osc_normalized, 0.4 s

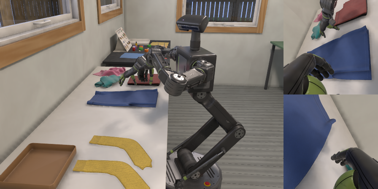R 412 -348 856, 2 -26 -96, 100 0 2, 96, tips 15 -12 123, 21 105 124, 4 106 125, -12 106 122, -28 105 102. L 334 46 1011, -1 0 -100, -30 95 1, 45, tips 15 -17 124, 21 -77 125, 4 -77 125, -13 -77 122, -28 -80 109. Base. Camera 641 1518 1534, -16 -91 -38, -98 18 0

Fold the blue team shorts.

[-0.001, -0.005, 0.014, 0.000, 0.000, 0.000, -0.89, 0.000, 0.063, 0.003, 0.000, -0.037, 0.007, 0.000, -0.034, 0.001, 0.000, -0.038, 0.000, 0.000, -0.023, 0.010, -0.004, -0.014, -0.018, 0.000, 0.000, 0.000, 0.06, 0.000, 0.000, 0.000, 0.000, 0.000, 0.000, 0.000, 0.000, 0.000, 0.000, 0.000, 0.000, 0.000, 0.000, 0.000, 0.000, 0.000, 0.000]
